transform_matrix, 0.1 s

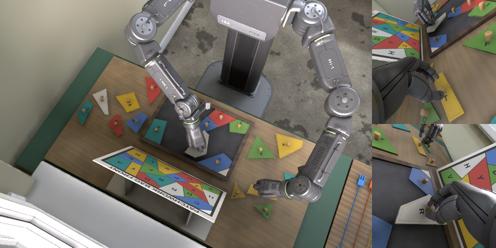R 545 37 65, -1 -1 -100, 68 74 -1, 8, tips 13 29 104, 20 49 105, 6 49 106, -8 31 52, -18 33 46. L 589 327 58, -1 -1 -100, -23 97 -1, 27, tips 12 -20 105, 20 -59 106, 5 -59 105, -8 -34 55, -18 -33 50. Base. Camera 933 196 1280, -33 -19 -92, -45 89 -1
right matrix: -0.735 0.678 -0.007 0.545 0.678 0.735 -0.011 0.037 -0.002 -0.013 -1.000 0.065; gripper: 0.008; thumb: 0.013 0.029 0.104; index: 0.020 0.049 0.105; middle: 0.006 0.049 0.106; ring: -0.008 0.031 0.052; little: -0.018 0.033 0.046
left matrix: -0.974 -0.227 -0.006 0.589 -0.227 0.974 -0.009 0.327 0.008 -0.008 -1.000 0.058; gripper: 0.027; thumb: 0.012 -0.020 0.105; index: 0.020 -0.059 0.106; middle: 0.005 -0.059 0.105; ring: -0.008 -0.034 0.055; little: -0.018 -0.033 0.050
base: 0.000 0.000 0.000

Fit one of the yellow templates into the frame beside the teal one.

right matrix: -0.762 0.648 0.001 0.549 0.648 0.762 0.004 0.048 0.002 0.004 -1.000 0.052; gripper: 0.000; thumb: 0.013 0.036 0.102; index: 0.019 0.047 0.104; middle: 0.005 0.046 0.104; ring: -0.009 0.031 0.052; little: -0.017 0.033 0.046
left matrix: -0.967 -0.253 0.002 0.593 -0.253 0.967 -0.004 0.331 -0.001 -0.004 -1.000 0.054; middle: 0.005 -0.059 0.106
